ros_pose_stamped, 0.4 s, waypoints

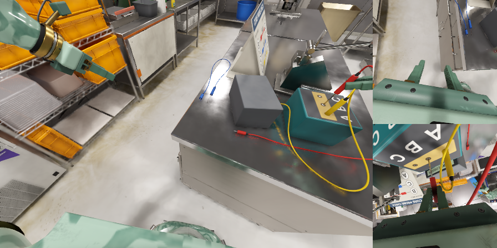R 574 -399 197, 41 76 -50, -88 48 1, 13. L 513 326 196, 52 -30 -80, -50 -87 0, 50. Base. Camera 178 12 427, 61 10 -79, 16 -99 0
right_pose: {position: {x: 0.5736, y: -0.3988, z: 0.1972}, orientation: {x: -0.440, y: 0.745, z: 0.258, w: 0.431}}
right_gripper: {position: 0.0126}
left_pose: {position: {x: 0.5129, y: 0.3258, z: 0.1962}, orientation: {x: 0.917, y: -0.246, z: 0.304, w: 0.082}}
left_gripper: {position: 0.0497}
base: {forward: 0.0000, left: 0.0000, turn_left: 0.000}

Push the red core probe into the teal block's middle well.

right_pose: {position: {x: 0.5733, y: -0.4000, z: 0.1925}, orientation: {x: -0.440, y: 0.745, z: 0.258, w: 0.430}}
right_gripper: {position: 0.0000}
left_pose: {position: {x: 0.5129, y: 0.3260, z: 0.1962}, orientation: {x: 0.917, y: -0.246, z: 0.304, w: 0.082}}
